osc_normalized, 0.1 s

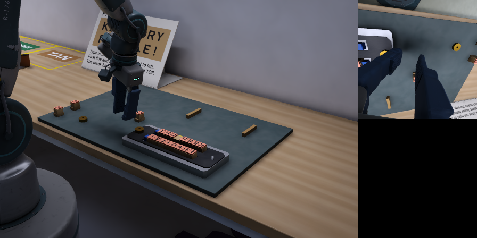R 431 83 83, 3 20 -98, 17 96 21, 33. Base. Camera -260 -699 523, 70 58 -41, 64 -77 1

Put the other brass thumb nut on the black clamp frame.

[-0.032, 0.154, -0.003, 0.004, 0.006, 0.268, 0.27, 0.000, 0.000, 0.000]
